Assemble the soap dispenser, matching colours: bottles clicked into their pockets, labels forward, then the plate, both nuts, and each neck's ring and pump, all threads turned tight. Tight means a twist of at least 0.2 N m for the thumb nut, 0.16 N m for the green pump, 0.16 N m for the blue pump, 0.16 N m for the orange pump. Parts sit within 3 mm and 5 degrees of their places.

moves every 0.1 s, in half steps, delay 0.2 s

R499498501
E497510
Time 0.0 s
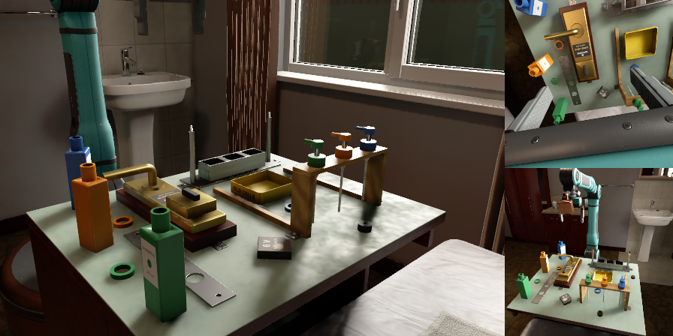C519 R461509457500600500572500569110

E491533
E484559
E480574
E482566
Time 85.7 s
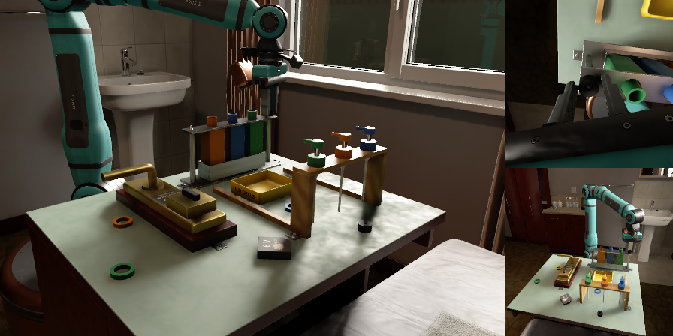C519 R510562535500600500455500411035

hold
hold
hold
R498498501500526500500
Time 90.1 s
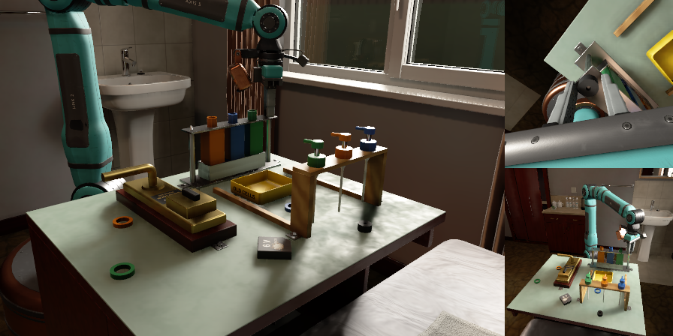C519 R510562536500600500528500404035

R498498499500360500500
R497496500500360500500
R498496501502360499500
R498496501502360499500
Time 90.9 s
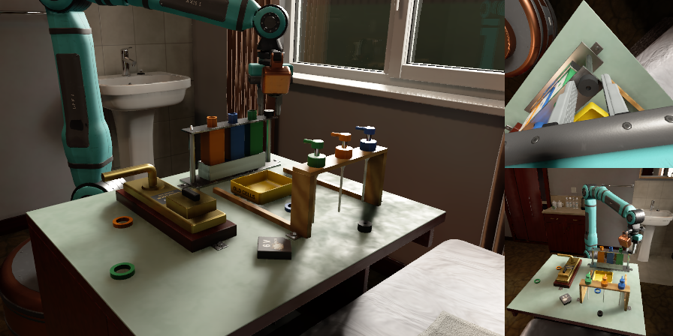C519 R510562536500600500595500533035

R497498501500360500500
R497498500500360500500
R498498501502360499500
R497498499502360499500
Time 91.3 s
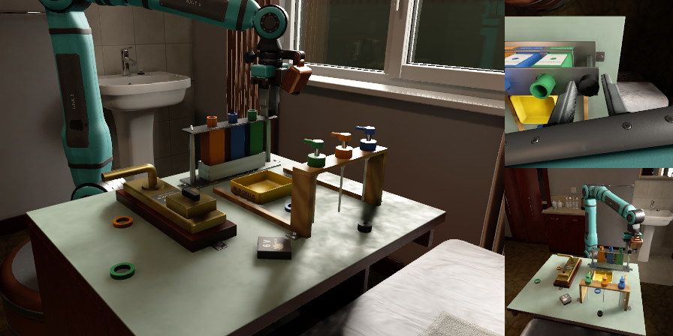C519 R510562536500600500540500591035

R498496500502360500500
R498496500500360500500
R498498500500360500500
R497498501500360500500
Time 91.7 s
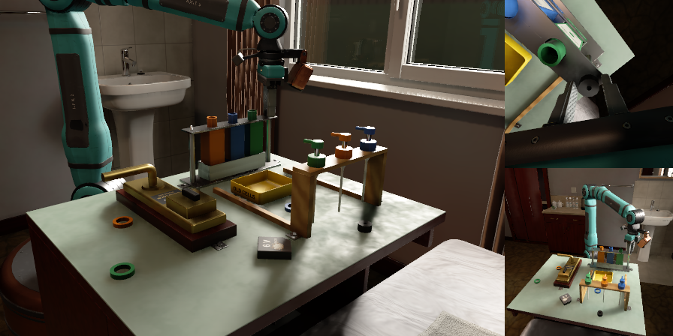C519 R510562536500600500460500592035

R497498500501360498500
R497498500501360499500
R497498499500360500500
R498498501500360500500
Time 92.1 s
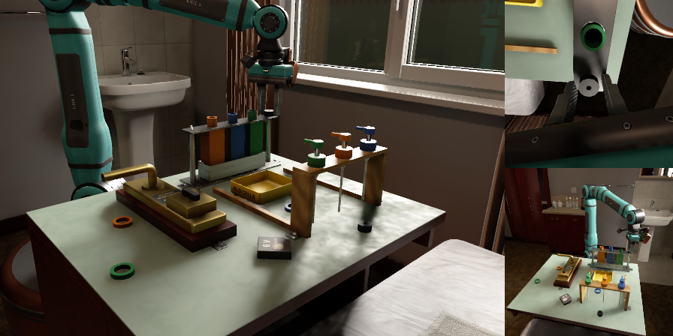C519 R510562536500600500406500534035

R498498500500360500500
R498496500500360500500
R498496499500360500500
R497496501500366500500
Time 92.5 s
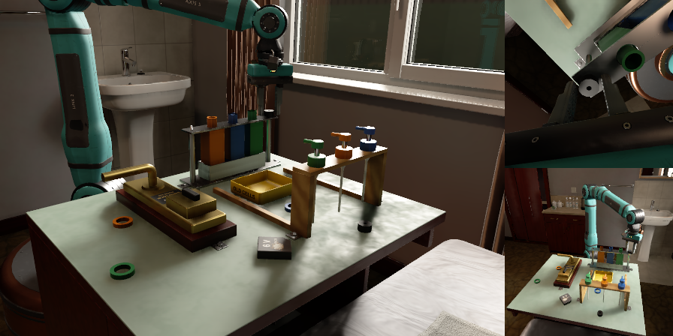C519 R510562535500600500411500454035

R497498500500406500500
R497498500500450500500
hold
R498498501500496500465
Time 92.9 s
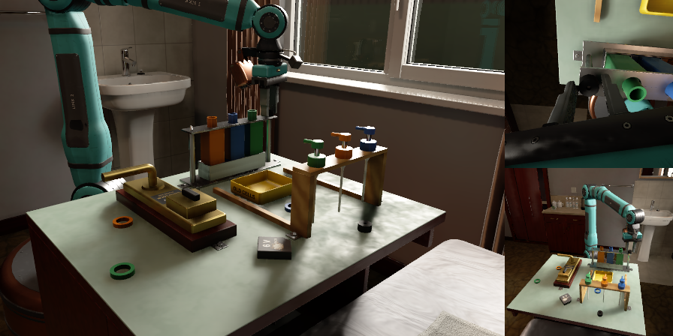C519 R510562535500600500454500411035

hold
hold
hold
R498498501500508500500
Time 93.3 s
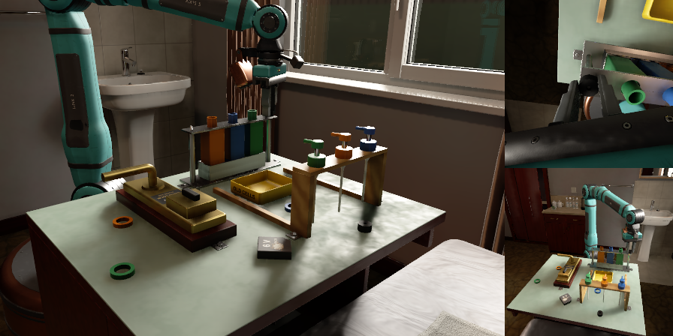C519 R510562536500600500455500411025

R498498501500542500500
R498498501500584500500
R498498501500614500500
R497498500500626500500
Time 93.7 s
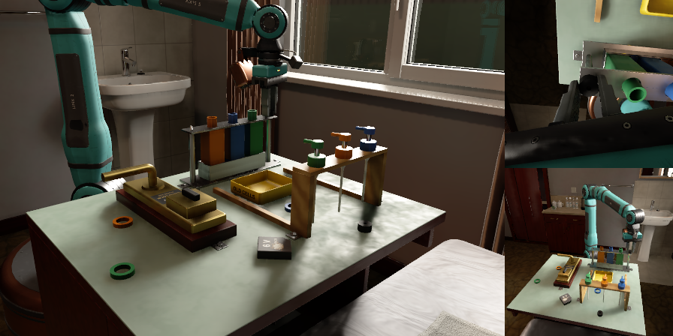C519 R510562536500600500438500421025

R497498500500630500500
R497498501499630502500
R497498501499632502500
R498498502500632502500
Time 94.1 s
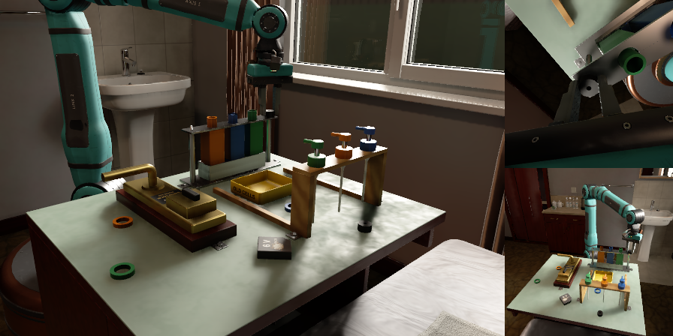C519 R510562535500600500401500485025

R498498500500632500500
R498498500500630500500
R498498501500630500500
R498498501500630500500
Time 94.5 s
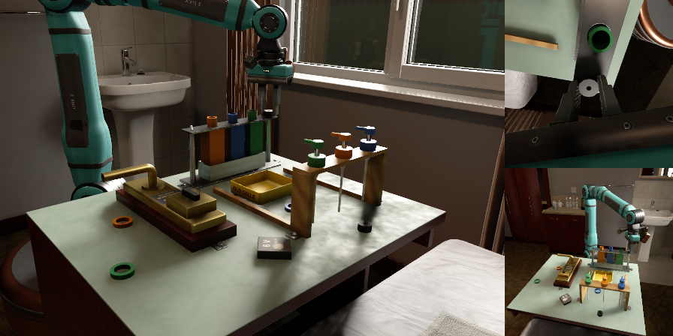C519 R510562535500600500418500558025

R499498501500632500500
R497498501500632500500
R497498501500632500500
R498498500500630500500
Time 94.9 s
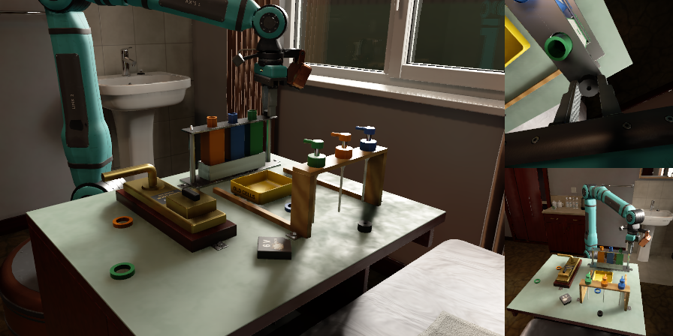C519 R510562536500600500482500598025

R498498500500630500500
R498498500500630500500
R498498501500632500500
R498498501500624500500
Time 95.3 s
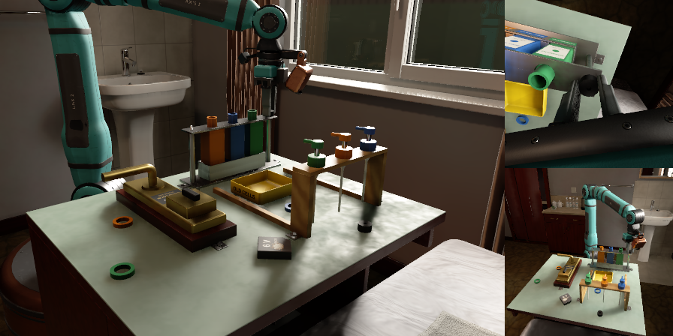C519 R510562536500600500555500584025

R499498501500590500500
hold
hold
hold
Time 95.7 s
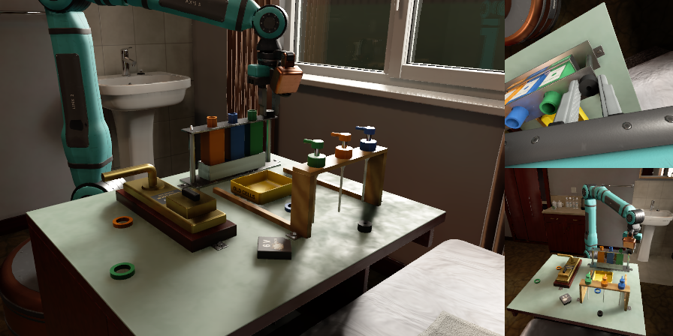C519 R510562536500600500591500543026

hold
hold
R498498499500504500510
hold
hold
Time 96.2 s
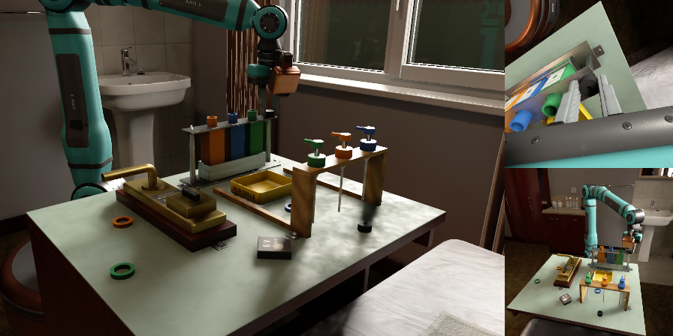C519 R510562536500600500591500541026

hold
hold
hold
R497482501
R498462499
